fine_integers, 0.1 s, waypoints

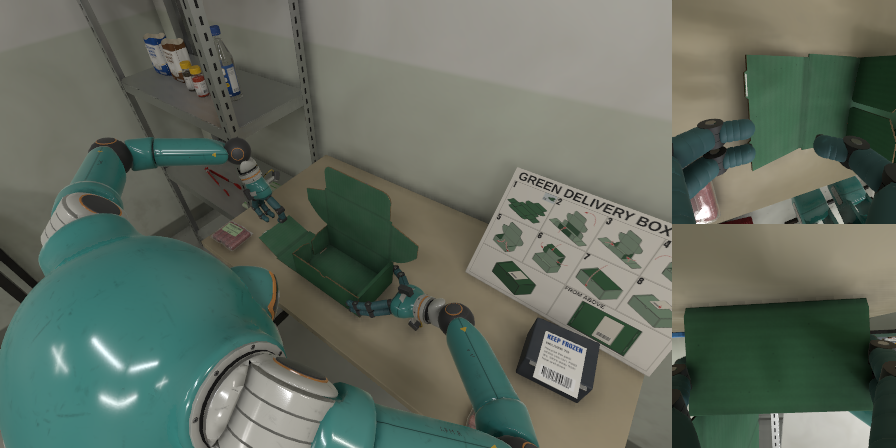R 421 -85 828, 6 94 -34, -100 6 0, 126, tips 0 -84 140, 12 72 147, -12 74 145. L 440 277 850, 2 -36 -93, -7 -93 36, 46, tips 0 32 130, 12 -31 130, -12 -31 131. Base. Camera -14 -390 1573, 53 49 -70, 63 -78 -7
42092,-8454,82831,-14073,14973,9851,12610,0,-8399,13962,1151,7213,14672,-1151,7425,14499,43994,27701,84982,27694,-930,433,4587,0,3230,12951,1151,-3060,13042,-1152,-3076,13076,0,0,0

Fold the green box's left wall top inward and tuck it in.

42188,-8490,82791,-14134,15047,9753,12610,0,-6081,14809,1151,4891,15248,-1151,5703,15061,44779,29495,82555,28750,-758,-97,4531,0,3227,12969,1151,-3084,13050,-1152,-3102,13085,3,-57,3
